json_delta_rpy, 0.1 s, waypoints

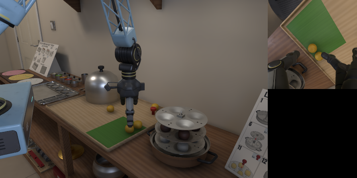R 541 180 908, 0 -1 -100, 33 94 -1, 71, tips 0 -54 176, 30 124 157, 0 40 178, -30 124 157. Camera 260 -597 1328, 34 88 -34, 93 -37 -1

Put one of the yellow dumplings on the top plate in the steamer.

{"arm": {"position": {"x": -0.7, "y": 0.8, "z": -16.2}, "rotation": {"roll": 0.2, "pitch": -0.1, "yaw": 0.2}, "grip": 0.37, "thumb": {"thumb_x": 0.0, "thumb_y": 13.4, "thumb_z": 0.0}, "index": {"index_x": 0.0, "index_y": -0.2, "index_z": 0.3}, "middle": {"middle_x": 0.0, "middle_y": -3.0, "middle_z": 0.0}, "ring": {"ring_x": 0.0, "ring_y": 0.3, "ring_z": -0.3}}}
